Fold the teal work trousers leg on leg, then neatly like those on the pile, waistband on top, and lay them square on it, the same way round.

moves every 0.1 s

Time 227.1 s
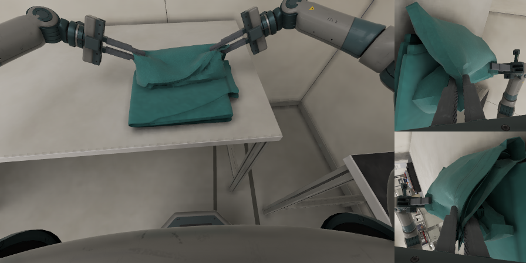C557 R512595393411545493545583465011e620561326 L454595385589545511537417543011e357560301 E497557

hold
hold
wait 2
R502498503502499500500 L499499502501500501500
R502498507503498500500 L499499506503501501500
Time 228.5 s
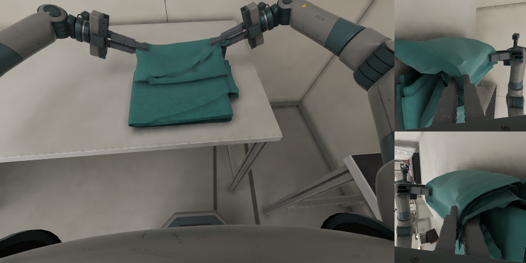C557 R513597405409542492542590492011e608566332 L454597398590541510540410516011e367566309 E497557

R503509517513495505500 L501508516514505498500
R503509514511496505500 L501509513512504497500
R503511511509497505500 L501511511510503496500
R503512509507498505500 L501512509508502496500e517522508
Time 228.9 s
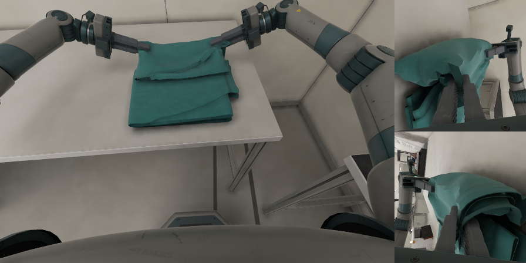C557 R514600411408537492537593507011e602570334 L454600403592537511537407501011e372571313 E497557

R502513506506498505500 L500514506506502496500
R502513504504499505500 L500513504505501497500
R502510502503499504500 L500511502503501497500
R502507500502500503500 L500508500502500498500
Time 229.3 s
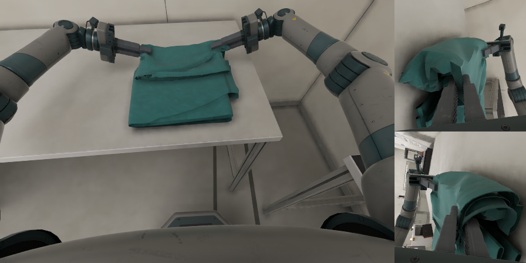C557 R514605413406533492532594512011e597574335 L454605405594533511533406495011e375577314 E497557

R502504499
L500501499
hold
hold
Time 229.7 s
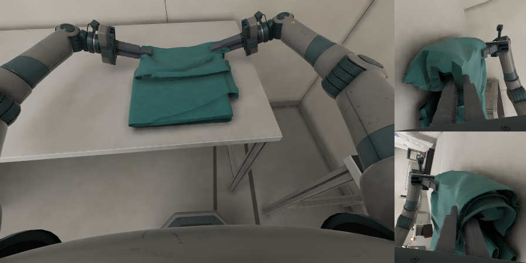C557 R514607413405532492530594513011e597576335 L455606406594532511532406494011e376579314 E497557

hold
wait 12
R501497499500500500519 L500498499501500500520
R500495499 L501495498
R499491498500500500515 L503492498500500499519
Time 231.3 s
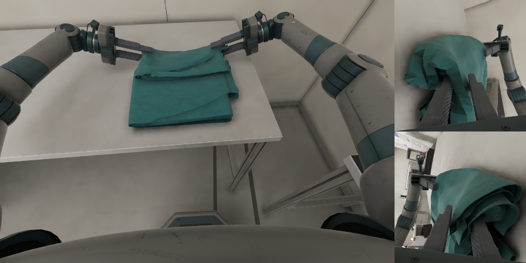C557 R514606413405532492530594513030e597576335 L454606406594532512533406494031e376579313 E497557

R498490497499501500500 L503490498
R500490497498501500500 L501490498498500499500
R503494497 L498493498
R506496499 L495496498
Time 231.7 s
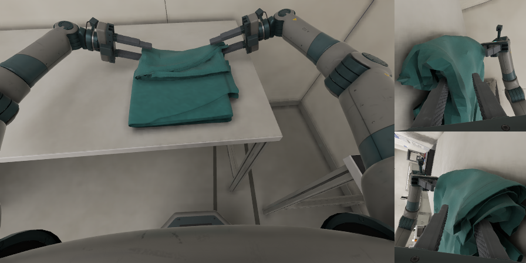C557 R514604413405531493531595511044e598574335 L455604405594531511532405495044e375578314 E497557

R511498499499500500500 L491498498
R516498500499500500503 L487498498499499500503
R522499500 L482498498
R527498500499500499500 L476498497499500501500
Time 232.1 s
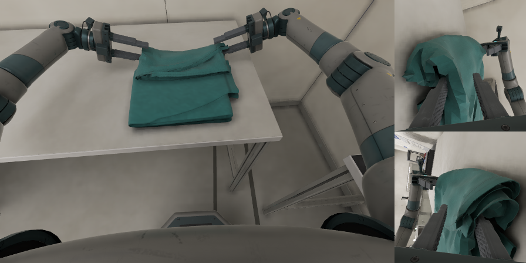C557 R519603413405531492531595510047e599574334 L451603405594531511532405496047e374577313 E497557

R533498501499500497500 L471498497499500503500
R536497501499500494500 L468497497498500506500
R534494500500500490500 L471494496498500510500
R529490498500500487505 L476490495497500513505
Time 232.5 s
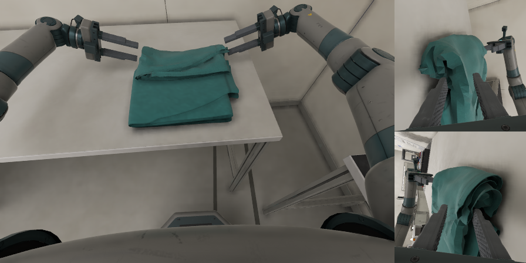C557 R530603414407536492536593509047e602571334 L441603404593536511537407498047e372574312 E497557

R520483495501500483500 L484484493497500517500
R512478491501500480504 L491478490496500520500
R504475486501500477500 L498475486496500522500
R498475481501501477500 L503475482497500523505
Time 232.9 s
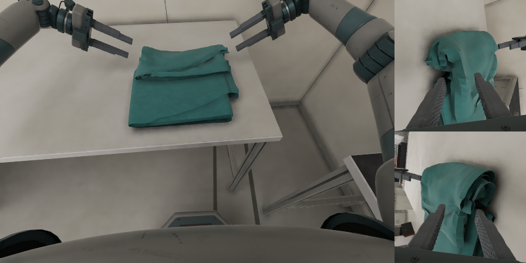C557 R535597412417555492554583510055e608560333 L437597402583555509555417502052e368563311 E497557

R494476477502501476500 L508476478497499523500
R491479474502501477504e508473497 L510479476497499524500e498457501
R489484473502500476500e500457499 L511484475496499524500
R489490474501500477500 L512490476496500523500
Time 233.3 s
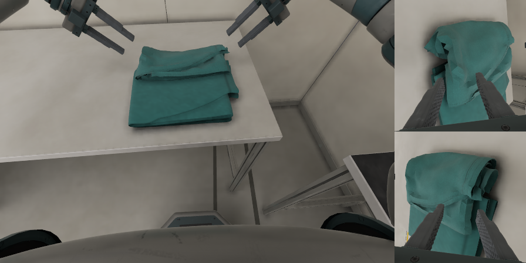C557 R532590404435575494575566510059e613548331 L439590395565575508575434505057e365549310 E497557

R489495477501500477500 L513496478496500522500
R490500479501501478500 L512500481497500522503
R490503482502501479500 L512502484497499521500
R491503484502501481503 L513503486498499520500
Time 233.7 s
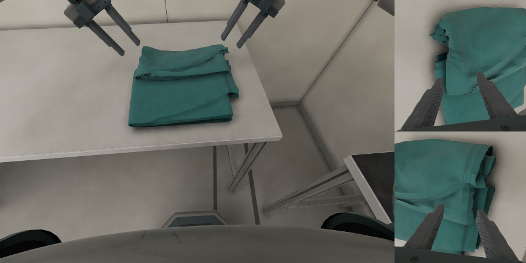C557 R528589398456590496589544510059e609534332 L444589389544590505589456508060e369540313 E497557

R492503486501501483500 L513503488498500517500
R493502489501500486500 L512502490498500514500
R494502492501500489500 L509502493498500510500
R496502494500500492500 L506501495499500508500
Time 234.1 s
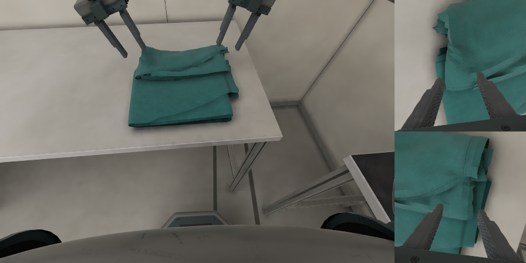C557 R526591394472596498596528510062e603528333 L447591385528596503596472509060e375534317 E497557

hold
R499499498500500498500 L502499498
hold
hold
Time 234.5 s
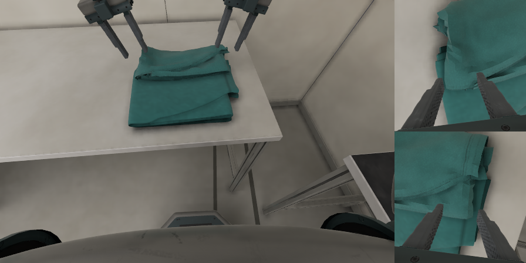C557 R525591393476597498597524510062e601527334 L448591385524597503597476509060e377533318 E497557

hold
hold
hold
R500500499
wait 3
R499503497500500499500 L501503497
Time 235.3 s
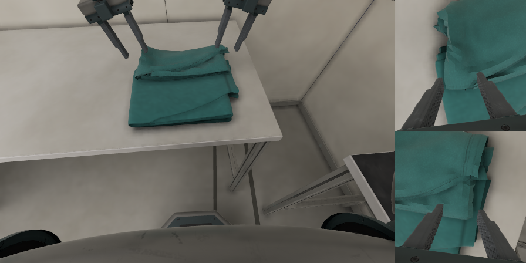C557 R525591393476597498597524510062e601527334 L448591385524597503597476509060e377533318 E497557

R497508496500500498500 L501508495500500501503e502501502
R496515494501500497500 L501515493500500502500
R496519494501500497500 L502520493500500503500
R497522495501500497500 L502523493
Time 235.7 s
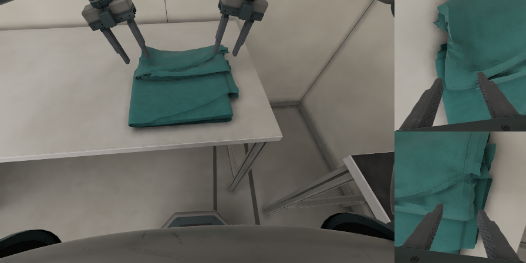C557 R524596392479598498597521510062e601528335 L449596383522598502597478509063e377534318 E497557

R498524496500500497500 L502524495500500502500
R499525497 L501525496
R499525497 L501524498
R500521498 L500521498
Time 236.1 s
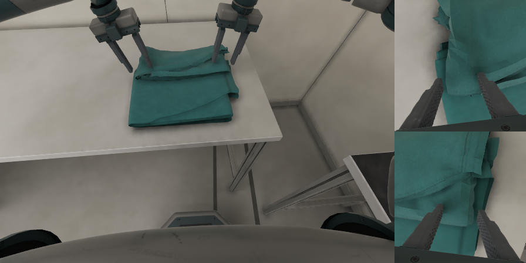C557 R523605391482598498598519510062e600532336 L449605382521598502597479509063e376538318 E497557

R500516498 L500516498
L500510498
R500504499 L501504499500500500500
hold
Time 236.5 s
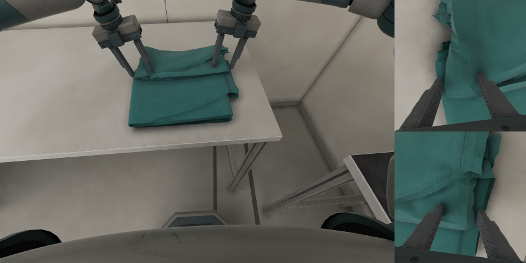C557 R523608391481598498598519510062e600534336 L449608382521598502597479509063e376541318 E497557

hold
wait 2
R500500499 L500500499
R500501499 L500501499
R499502499 L501501499
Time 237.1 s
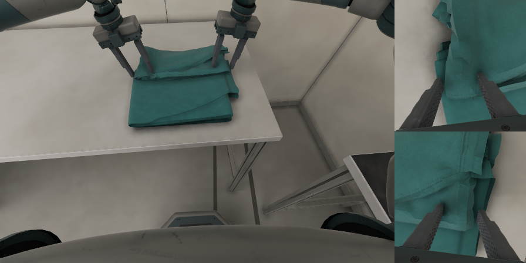C557 R523609391481598498598519510062e600534336 L449609382521598502597479509063e376541319 E497557

R499503499 L501501499
R499503499 L501501499
R500503498
R500503498 L501501499
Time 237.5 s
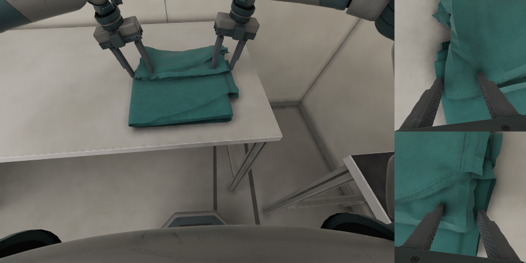C557 R523610391481598498598519510062e599535336 L449609382521598502597479509063e376541319 E497557

R500503498
R500502499500500500503 L501501499
R500502499500500500503
L500501499
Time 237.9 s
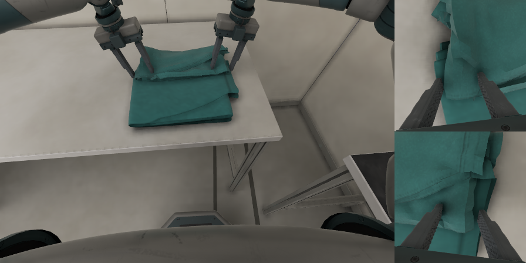C557 R523610391482598498598518510065e599535337 L449610382521598502597479509063e376541319 E497557

hold
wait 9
R500502499500500499500 L501501499500500501500
R500502499500500498500
R500502499501500497500 L501502499500500502500
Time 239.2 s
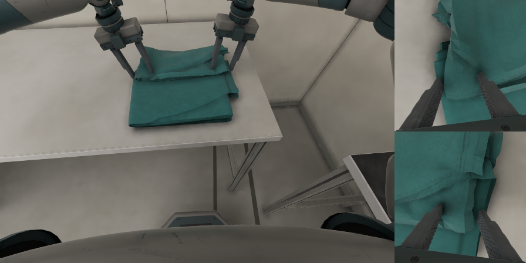C557 R523611391483598498598518510065e599535337 L449610382520598502597480510063e377542319 E497557

R500502499
R500502499
R499502499500500500494 L501501499500500500494
R498502499500500501500 L503502500500500499500
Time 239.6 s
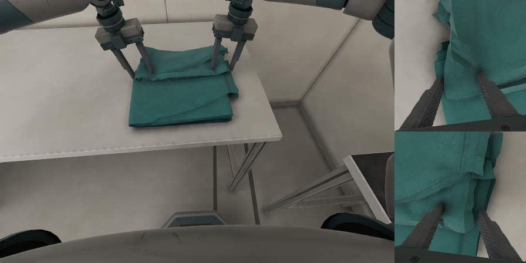C557 R523611391485599499598515510064e598534337 L449610382519598502598481510063e377541320 E497557

R496501498500500502489 L504502500500500498489
R495501498500500503500 L504501500500500497500
R495501498499500503494 L503501499500500497493
R494502498499500504500 L504501499500500496500
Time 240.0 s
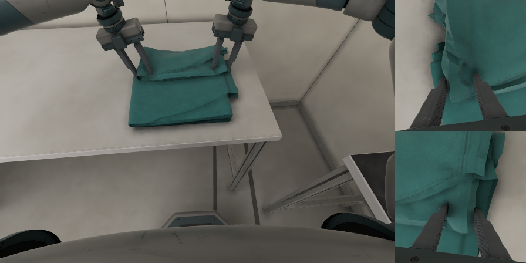C557 R522611391482598499598518510048e598535337 L451610383523597502597477509046e376542319 E497557

R495502498499500504493 L504501500500500496494
R494501498500500505500 L504501500500500496500
R494501498500500505494 L504502500500500495494
R493501498500500505500 L504501500500500494500
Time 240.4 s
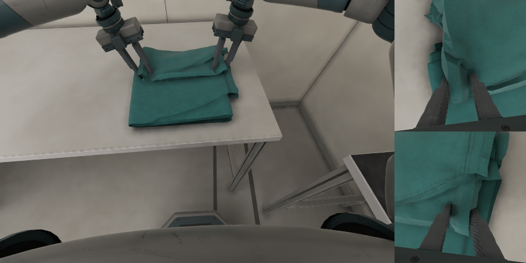C557 R521611391478598498597522510036e599536337 L452610383527596502596473509036e375544319 E497557

R494501499500500506493 L505501499500500493493
R494501499499500508500 L505500500501500491500
R495500499499500511494 L505501499501499489493
R494500499499500513500 L505501500501499487500
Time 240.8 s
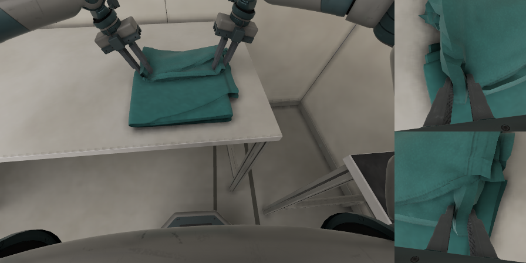C557 R519610391471596498595529510024e602539336 L453610383536593503593464509024e373547317 E497557

R495500498499500516493 L505501499501500484493
R495500498499500519500 L505500500501500480500
R496500499499500520493 L504500499501500480492
R496500499499500517500 L504500500501500484500
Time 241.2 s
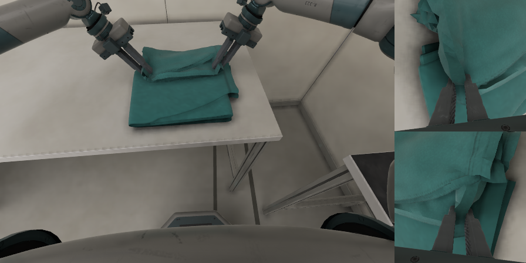C557 R518610391453588496588547510015e609546333 L455609383554584504584446509015e367554312 E497557

R497500499499500513492 L503501500501500489493
R498500499499500510500 L502501500501500493500
R498501499499500508493 L501501500500500495494
R499501499500500505493 L501501499500500497494
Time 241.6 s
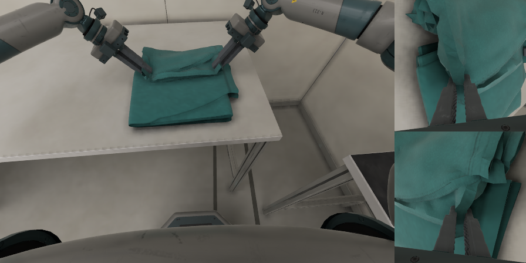C557 R517610391442581496581558509013e614551331 L455609383562578505578437508013e365558309 E497557

R499502499500500502494 L501501499500500499494
R499501499
hold
hold
hold
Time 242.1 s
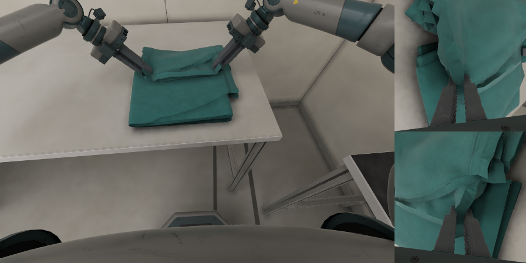C557 R517610391441580496580559509013e614552330 L455609383563577505577437508012e364558309 E497557

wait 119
R499499499498501502500 L500500499500499499500
R499497499497501503500 L500497499500498497500
R499493497495503506500 L500494498499497494500
R500489495495504508500 L499490496498496492500
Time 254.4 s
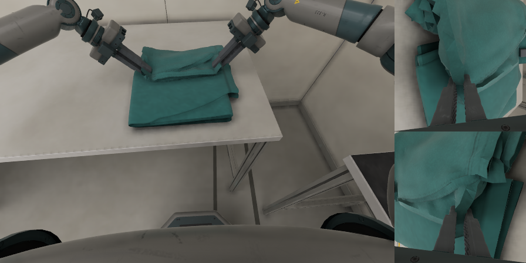C557 R517609390438578494578563505013e614553330 L455608383566575506574434510012e363559308 E497557

R501485492493506511500 L499486492496494490500
R501481489492507513500 L499482489495493488500
R502479483491508514500 L499480483493492486500
R502479478490508514500 L499479478492492486500
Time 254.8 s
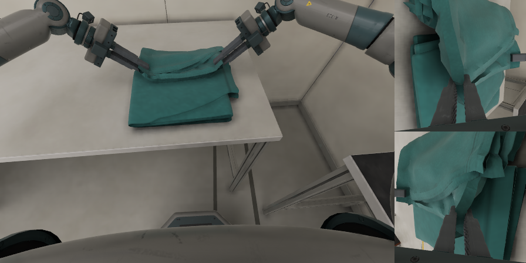C557 R517603387427568493568573493013e620555326 L455603379575566508564426520012e359561302 E497557

R503482474490507513500 L499483473492493488500
R503486472491506511500 L500486471493494490500
R503490471493504508500 L500490470495496492500
R502492470494503506500 L500492470496497494500
